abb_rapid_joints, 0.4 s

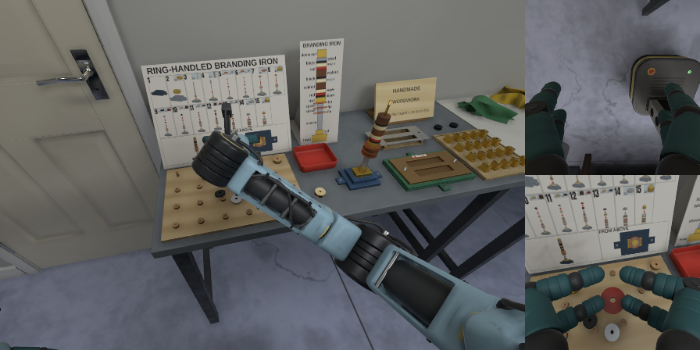R joints 45 5 -48 100 -11 -95 143, 601 -42 939, 83 -15 -54, -17 -98 0, 13, tips 19 -15 109, 19 14 109, -19 17 110, -19 -17 110. L joints 85 114 -105 144 -105 76 -59, 251 370 789, 0 0 -100, 0 -100 0, 112, tips 19 66 131, 19 -66 131, -19 -66 131, -19 66 131. Torso joints 600. Base. Head -12 45. Camera 132 -15 1302, 69 -15 -71, -21 -98 0
T_ROB_R: MoveAbsJ [45.4,4.8,-48.0,100.3,-11.0,-95.4,143.2], vmax, fine, tool0;
T_ROB_R: g_MoveTo 12.9;
T_ROB_R: Set_thumb [18.6,-14.9,109.0];
T_ROB_R: Set_index [18.6,14.2,108.6];
T_ROB_R: Set_middle [-18.6,16.8,110.3];
T_ROB_R: Set_ring [-18.6,-16.5,109.8];
T_ROB_L: MoveAbsJ [84.7,113.9,-105.3,143.6,-105.1,76.4,-58.8], vmax, fine, tool0;
T_ROB_L: g_MoveTo 111.7;
T_ROB_L: Set_thumb [18.6,66.1,131.0];
T_ROB_L: Set_index [18.6,-66.1,131.0];
T_ROB_L: Set_middle [-18.6,-66.1,131.0];
T_ROB_L: Set_ring [-18.6,66.1,131.0];
Set_torso [599.7];
Set_base [0.0,0.0,0.0];
Set_head [-11.9,44.9];

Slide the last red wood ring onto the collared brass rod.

T_ROB_R: MoveAbsJ [42.7,21.6,-32.2,116.1,9.9,-92.8,126.6], vmax, fine, tool0;
T_ROB_R: g_MoveTo 13.1;
T_ROB_R: Set_thumb [18.5,-15.0,109.1];
T_ROB_R: Set_index [18.6,14.3,109.2];
T_ROB_R: Set_middle [-18.6,6.8,103.3];
T_ROB_R: Set_ring [-18.6,-6.5,103.8];
T_ROB_L: MoveAbsJ [84.6,113.9,-105.3,143.5,-105.2,76.3,-58.8], vmax, fine, tool0;
Set_base [0.0,0.1,0.0];
